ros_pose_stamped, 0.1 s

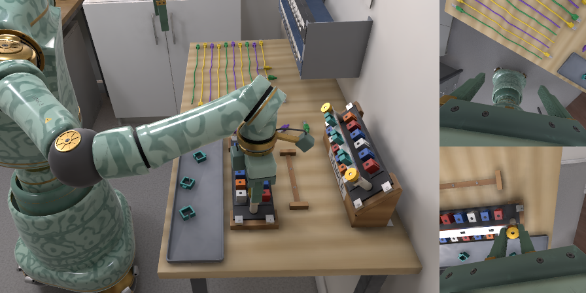R 533 -531 87, 0 -1 -100, -14 -99 1, 23. L 457 49 228, 0 0 -100, 0 -100 0, 110. Camera 360 -968 625, 18 72 -67, 96 -27 -4
right_pose: {position: {x: 0.5331, y: -0.5311, z: 0.0867}, orientation: {x: 0.998, y: -0.070, z: -0.001, w: 0.003}}
right_gripper: {position: 0.0231}
left_pose: {position: {x: 0.4565, y: 0.0486, z: 0.2277}, orientation: {x: -1.000, y: 0.000, z: 0.000, w: 0.000}}
left_gripper: {position: 0.1100}

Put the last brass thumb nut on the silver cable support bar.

right_pose: {position: {x: 0.5337, y: -0.5312, z: 0.0855}, orientation: {x: 0.988, y: -0.153, z: -0.001, w: 0.003}}
right_gripper: {position: 0.0001}
left_pose: {position: {x: 0.4570, y: 0.0483, z: 0.2275}, orientation: {x: -1.000, y: 0.000, z: 0.000, w: 0.000}}
